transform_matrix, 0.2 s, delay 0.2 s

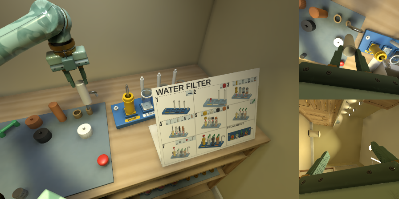R -191 -203 744, -79 54 29, 0 -47 88, 110. L 439 408 1093, 0 0 -100, 69 -72 0, 33. Base. Camera 127 27 1424, 67 23 -71, 33 -94 0
right matrix: -0.614 0.000 -0.789 -0.191 -0.695 -0.474 0.540 -0.203 -0.374 0.880 0.291 0.744; gripper: 0.110
left matrix: 0.723 0.690 -0.001 0.439 0.690 -0.723 -0.004 0.408 -0.003 0.002 -1.000 1.093; gripper: 0.033
base: 0.000 0.000 0.000

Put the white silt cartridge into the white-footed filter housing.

right matrix: -0.614 0.000 -0.790 -0.191 -0.695 -0.474 0.540 -0.203 -0.374 0.880 0.291 0.744
left matrix: 0.739 0.673 0.000 0.499 0.673 -0.739 -0.006 0.371 -0.004 0.004 -1.000 1.142; gripper: 0.025
